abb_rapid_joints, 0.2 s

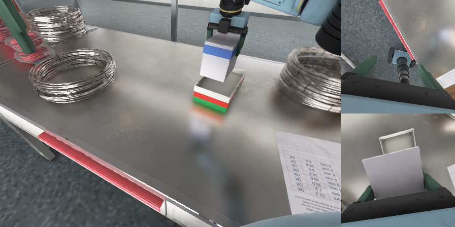R joints 105 39 -100 56 91 -92 67, 595 -388 218, 11 -12 -99, -77 -64 -1, 99. L joints 128 37 -94 98 -57 104 -116, 384 163 368, 0 0 -100, 0 -100 0, 110. Torso joints 241. Camera 99 -25 456, 68 -22 -70, -31 -95 0
T_ROB_R: MoveAbsJ [105.2,39.0,-99.9,56.2,91.2,-92.3,66.6], vmax, fine, tool0;
T_ROB_R: g_MoveTo 98.8;
T_ROB_L: MoveAbsJ [128.1,36.9,-93.8,98.0,-56.7,104.2,-115.6], vmax, fine, tool0;
T_ROB_L: g_MoveTo 110.0;
Set_torso [241.0];

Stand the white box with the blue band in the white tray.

T_ROB_R: MoveAbsJ [104.0,39.5,-99.5,52.2,90.1,-91.0,62.7], vmax, fine, tool0;
T_ROB_R: g_MoveTo 96.3;
T_ROB_L: MoveAbsJ [128.1,37.0,-93.8,98.1,-56.7,104.2,-115.6], vmax, fine, tool0;
